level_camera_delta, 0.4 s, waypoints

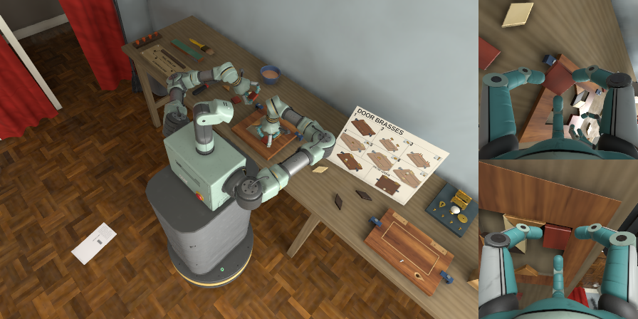R 197 1131 901, -1 100 0, -89 -1 -46, 55, tips 0 -36 139, 32 18 138, -30 18 136. L 118 1067 1145, 59 79 17, 73 -61 30, 47, tips 0 32 136, 26 -16 134, -28 -16 133. Base. Camera 1995, 4 83 56, 100 -4 0

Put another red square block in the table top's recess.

R559482397500556499503t500498500i500501501m497501503 L555542440481491546485t500494497i491503496m510506495 B500500500
